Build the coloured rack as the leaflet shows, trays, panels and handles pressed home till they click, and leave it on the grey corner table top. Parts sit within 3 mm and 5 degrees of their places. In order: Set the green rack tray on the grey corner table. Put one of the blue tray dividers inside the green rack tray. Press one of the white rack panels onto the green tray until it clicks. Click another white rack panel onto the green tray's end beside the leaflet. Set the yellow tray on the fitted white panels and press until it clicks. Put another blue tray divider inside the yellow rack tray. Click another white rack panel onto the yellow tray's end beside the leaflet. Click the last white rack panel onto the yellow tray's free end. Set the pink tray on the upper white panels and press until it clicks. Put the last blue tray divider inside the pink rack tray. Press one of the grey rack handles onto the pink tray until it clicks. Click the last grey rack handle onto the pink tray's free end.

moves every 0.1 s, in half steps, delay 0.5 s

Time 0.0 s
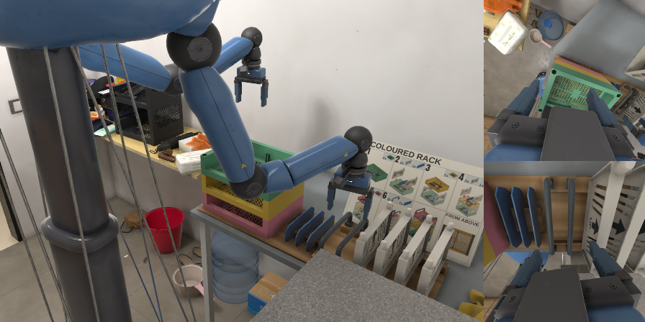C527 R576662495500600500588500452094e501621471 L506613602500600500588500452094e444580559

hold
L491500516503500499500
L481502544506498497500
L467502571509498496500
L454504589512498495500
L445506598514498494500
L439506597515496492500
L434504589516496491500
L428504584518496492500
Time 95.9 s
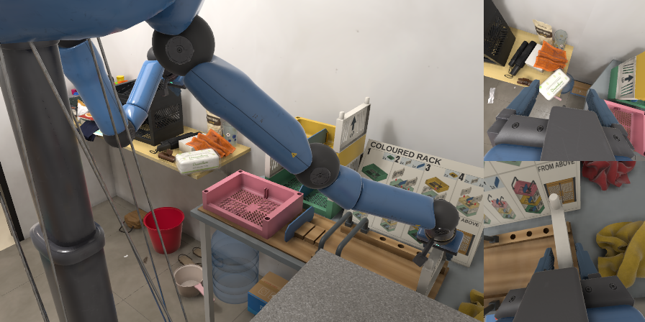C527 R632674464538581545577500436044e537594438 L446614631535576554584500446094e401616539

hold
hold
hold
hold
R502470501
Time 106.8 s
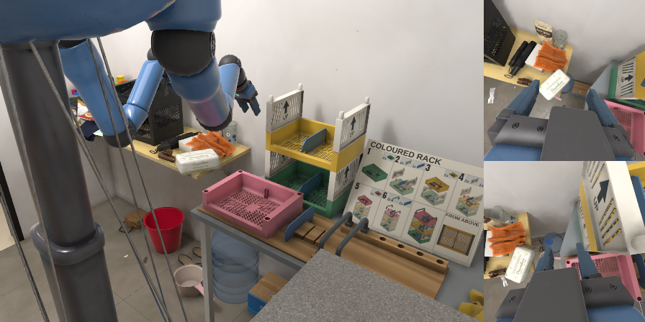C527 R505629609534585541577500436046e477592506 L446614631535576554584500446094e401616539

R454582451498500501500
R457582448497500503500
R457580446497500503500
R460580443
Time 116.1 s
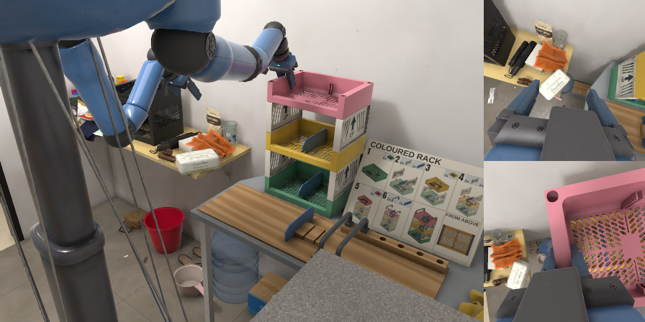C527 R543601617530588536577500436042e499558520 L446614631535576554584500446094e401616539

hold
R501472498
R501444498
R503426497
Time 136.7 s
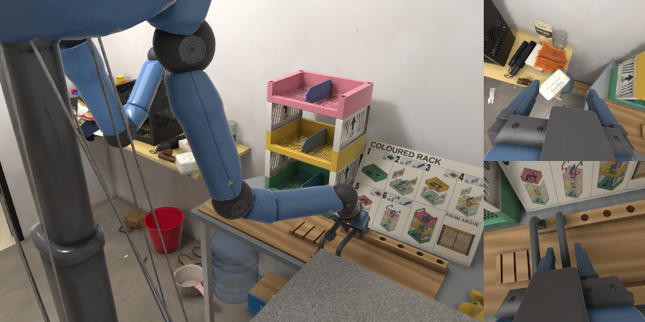C527 R587686501537581546578500437040e492619447 L446614631535577554584500446094e401616539

R501500498500500500460
hold
hold
hold
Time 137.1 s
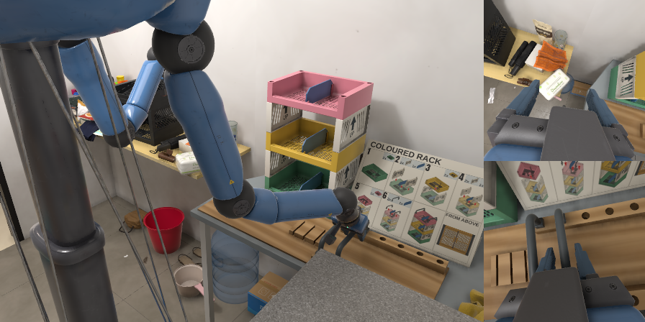C527 R586687502537581546578500437040e493619447 L446614631535576554584500446094e401616539

hold
hold
hold
hold
hold
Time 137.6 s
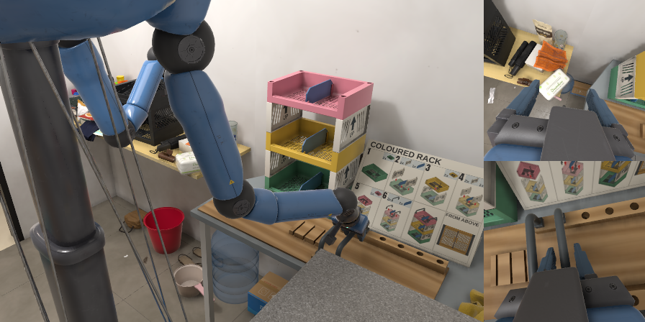C527 R586687501537581546578500437023e493619447 L446614631535576554584500446094e401616539

hold
R500470500
R500438500
R500412500
R500396500
R500390500
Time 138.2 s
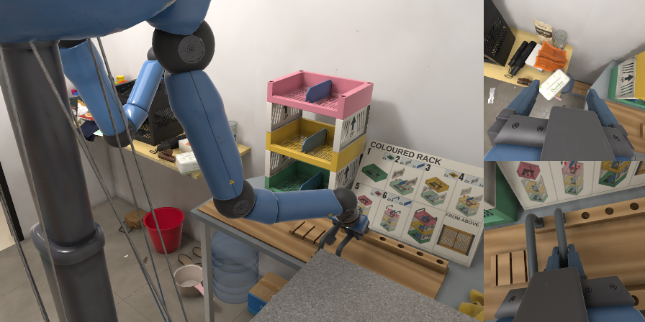C527 R586687501537581546578500437017e493619447 L446614631535576554584500446094e401616539

R500390500
R501388502500500500500
R501388502
R501388502
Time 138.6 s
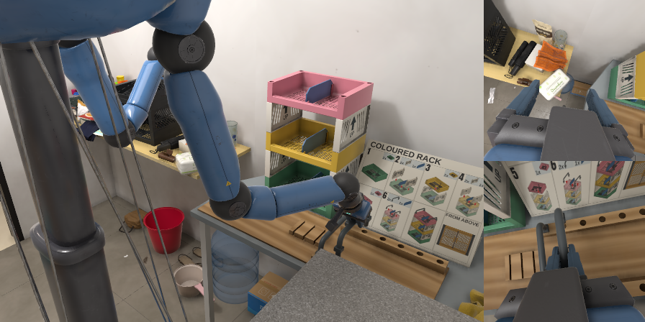C527 R586669501537581546577500437017e490620446 L446614631535576554584500446094e401616539

R499388502
R498388506502500499500
R499390512
R496390520503500497500
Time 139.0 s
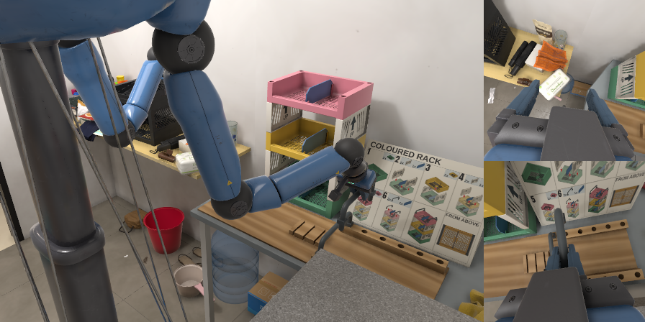C527 R586645502537581545577500437017e493619447 L446614631535576554584500446094e401616539

R493390525506500495500
R490394535507500496500
R488398542508500494500
R483402551509500492500
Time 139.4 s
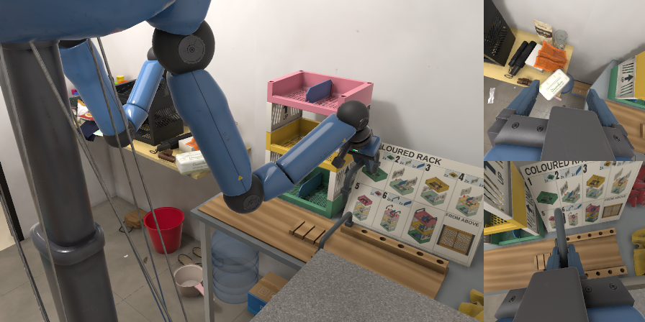C527 R586621503538580546577500436017e501616450 L446614631535576554584500446094e401616539

R478408560511498491500
R477416572513498491500
R475424580513500491500
R470434587511500491500
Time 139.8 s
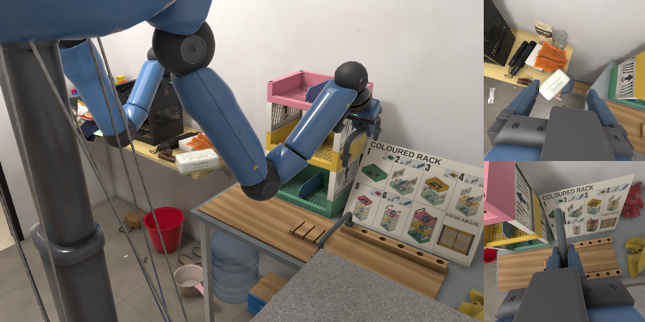C527 R584597510541576550577500436017e510611457 L446614631535576554584500446094e401616539

R467446592509500492500
R464458596506500495500
R463466598
R463474600
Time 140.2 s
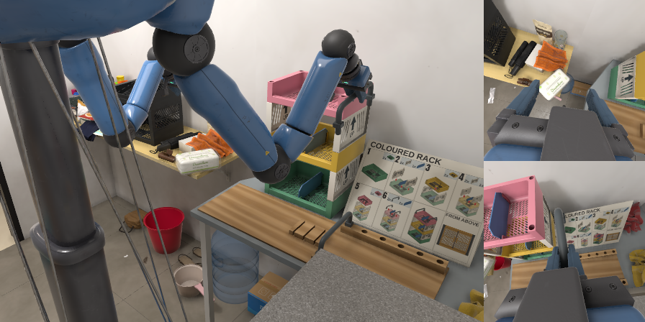C527 R579579525546569556577500437017e515605468 L446614631535576554584500446094e401616539

R462482601
R460486601
R460490601
R462492601501500498500
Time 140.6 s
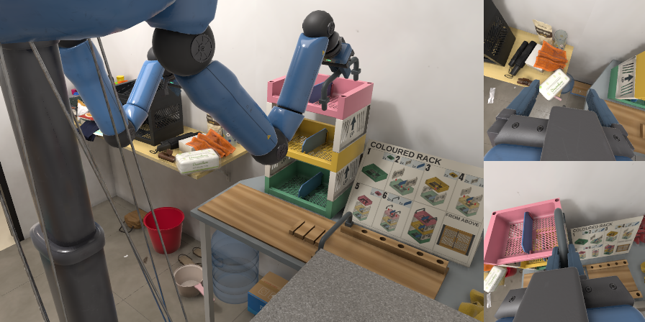C527 R571569547548565559577500437017e513599482 L446614631535576554584500446094e401616539

R462494601
R460496601498500501500
R460500601494500507500
R460504601489500509500
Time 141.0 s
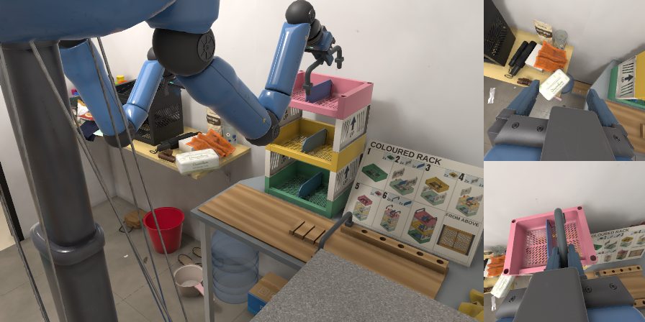C527 R563566569548565559577500436017e508592495 L446614631535576554584500446094e401616539

R461506599486498513500
R463510591486498513500
R466516582483500514500
R474526561486500511500
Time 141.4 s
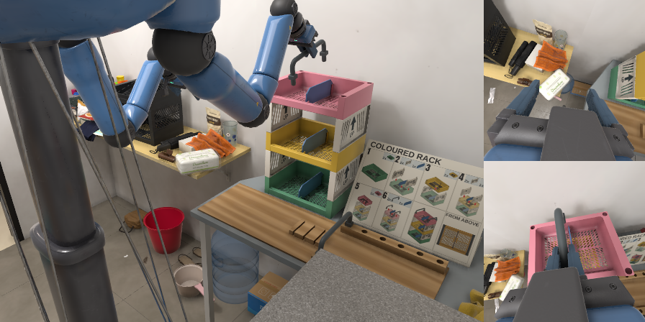C527 R554565592547567557577500436017e502582507 L446614631535576554584500446094e401616539

R483532537491500508500
R494528515
R499510502
hold
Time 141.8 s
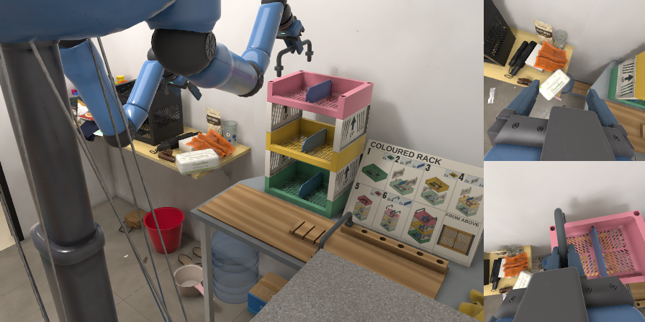C527 R546568613541578548577499436017e499562519 L446614631535576554584500446094e401616539

hold
R501512498499500502500
R501524498
R501528498
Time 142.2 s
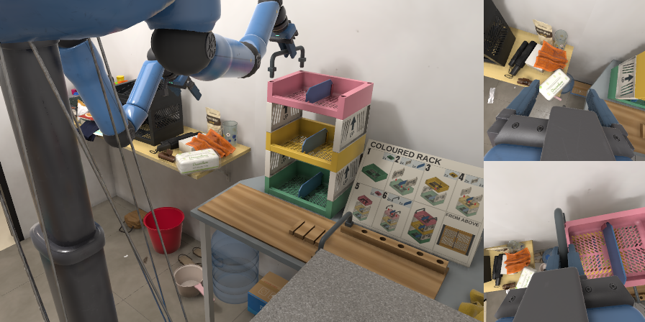C527 R543573618538581545577499436017e498556521 L446614631535576554584500446094e401616539

R502524501
R501524498
R501522498
R500514500
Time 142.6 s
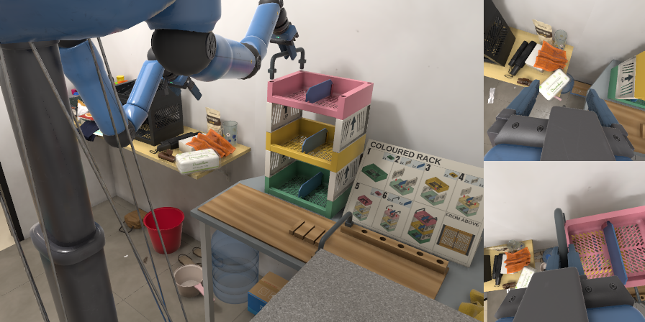C527 R543576618537581545577500436017e498558521 L446614631535576554584500446094e401616539

hold
hold
hold
hold
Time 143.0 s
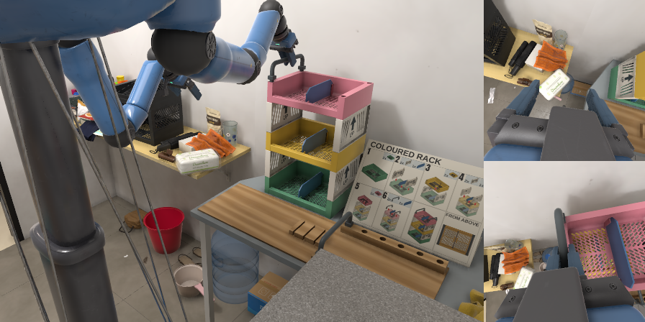C527 R543581618537581545577500437017e498561520 L446614631535576554584500446094e401616539

hold
R502518501498500501500
R504532501
R506546502495500503500
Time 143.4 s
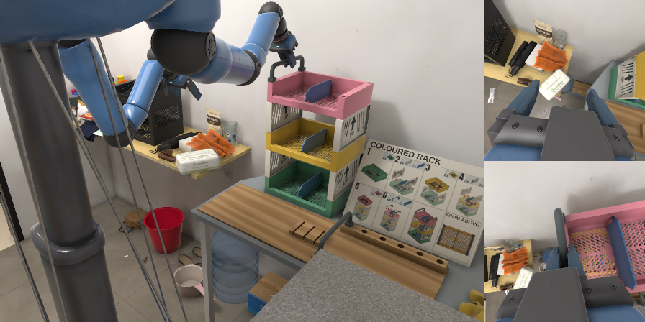C527 R543581618537581545577500436017e498561520 L446614631535576554584500446094e401616539

R508556502493500504500
R508558502
hold
R508558502
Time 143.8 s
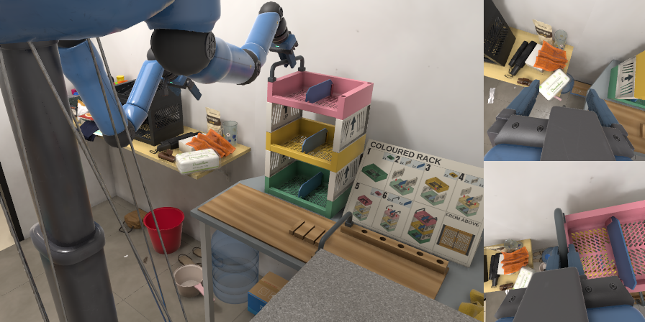C527 R543582618537581545577500436017e498560520 L445614631535576554584500446094e401616539

hold
R508556502
R508540502496500501500
R506524502498500499500
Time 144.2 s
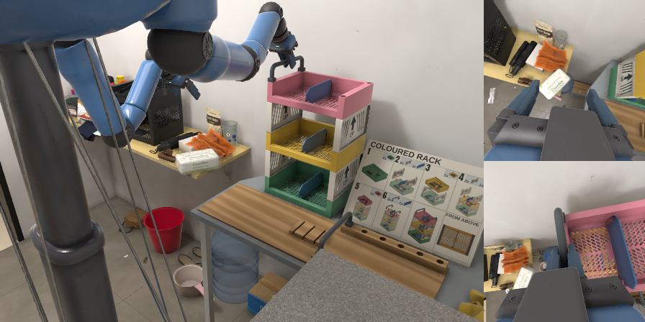C527 R543582618536582545577500437017e498558521 L445614630535576554584500446094e401616539

R504508501501500498500
R502494501
R502490501
hold
hold
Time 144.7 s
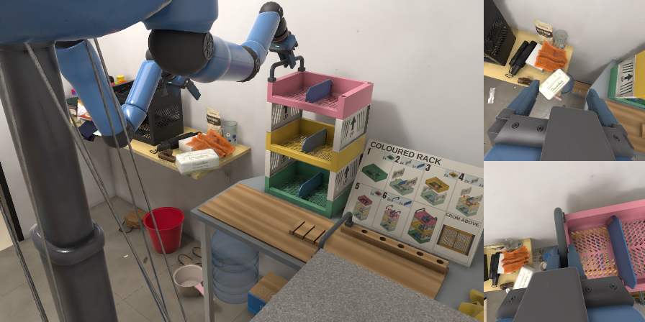C527 R543582618536582544577500437017e498559520 L445614631535576554584500446094e401616539

hold
R499494496
R499498498501498498519
R499500498
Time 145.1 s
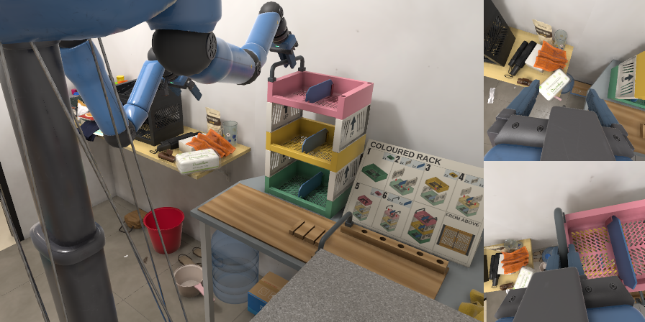C527 R544582618537582544577500436017e498560520 L446614631535577554584500446094e401616539

hold
hold
hold
hold
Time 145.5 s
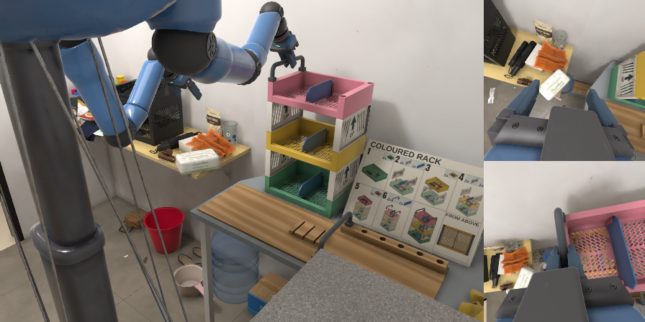C527 R544581618537581545577500436017e498561520 L446614631535577554584500446094e401616539

hold
hold
hold
R498474499
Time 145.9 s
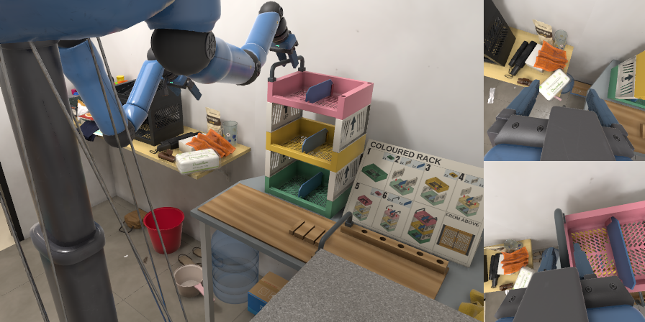C527 R544581618537581545577500437036e498561520 L446614631535576554584500446094e401616539

R499446498
R500428494
R503430484
R507454460499500502500
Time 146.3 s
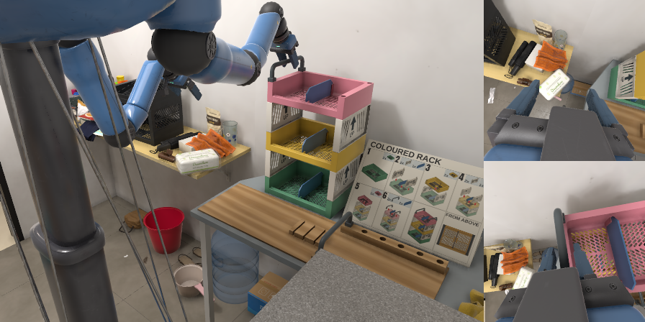C527 R544581618537581545577500437036e498561520 L446614631535577554584500446094e401616539

R512488437498500501504
R515520421498500501500
R516542411
R516556409497502503500
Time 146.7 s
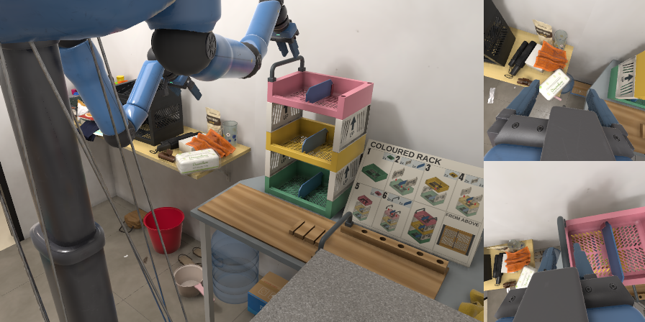C527 R544568616537581545578500437036e499555522 L446614631535576554584500446094e401616539

R516560411
R515564413498500501500
R514566417497500503500
R512568416495500503500
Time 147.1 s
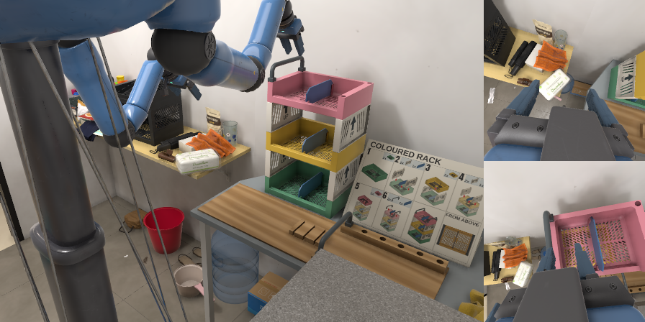C527 R546570600536582545578500437040e501570515 L446614631535577554584500446094e401616539

R514568417
R513570418498500501500
R513568420
R513568420497500503500
